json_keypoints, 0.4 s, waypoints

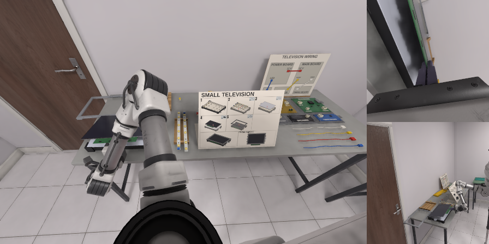R 697 168 103, 96 -19 -20, 20 -3 98, 2. Base. Camera 248 -20 625, 68 -18 -72, -25 -97 0
{"arm": {"points": [582.1, 191.0, 126.7, 695.3, 168.1, 92.2, 699.5, 167.5, 113.3]}, "base": [0.0, 0.0, 0.000]}

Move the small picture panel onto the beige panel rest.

{"arm": {"points": [692.2, 82.3, 143.0, 806.2, 61.2, 110.5, 810.0, 60.6, 130.2]}, "base": [0.2, 0.2, 0.000]}
